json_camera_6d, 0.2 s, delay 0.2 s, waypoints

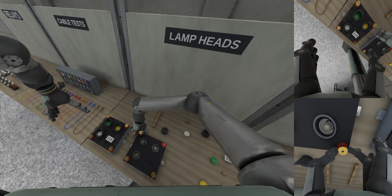R -48 260 743, 0 69 73, -97 -18 17, 20, tips 0 -20 145, 23 78 145, 0 18 146, -23 77 145. L -383 75 494, 0 69 72, 98 -13 13, 126, tips 0 76 145, 23 -74 147, 0 -74 147, -23 -74 147. Base. Camera 800, 0 -69 -73
{"right": {"position": [-0.048, 0.260, 0.743], "rotation": [-0.244, 0.704, -0.667, -0.970, -0.176, 0.169], "gripper": 0.020, "thumb": [0.000, -0.020, 0.145], "index": [0.023, 0.078, 0.145], "middle": [0.000, 0.018, 0.146], "ring": [-0.023, 0.077, 0.145]}, "left": {"position": [-0.383, 0.075, 0.494], "rotation": [-0.184, -0.709, 0.681, 0.983, -0.135, 0.126], "gripper": 0.126, "thumb": [0.000, 0.076, 0.145], "index": [0.023, -0.074, 0.147], "middle": [0.000, -0.074, 0.147], "ring": [-0.023, -0.074, 0.147]}, "base": [0.000, 0.000, 0.000]}

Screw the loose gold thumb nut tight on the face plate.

{"right": {"position": [-0.048, 0.260, 0.743], "rotation": [-0.664, 0.542, -0.515, -0.747, -0.480, 0.459], "gripper": 0.005, "thumb": [0.000, -0.007, 0.140], "index": [0.023, 0.078, 0.145], "middle": [0.000, 0.001, 0.139], "ring": [-0.023, 0.077, 0.145]}, "left": {"position": [-0.383, 0.075, 0.494], "rotation": [-0.184, -0.709, 0.681, 0.983, -0.135, 0.125], "gripper": 0.126, "thumb": [0.000, 0.076, 0.145], "index": [0.023, -0.074, 0.147], "middle": [0.000, -0.074, 0.147], "ring": [-0.023, -0.074, 0.147]}, "base": [0.000, 0.000, 0.000]}
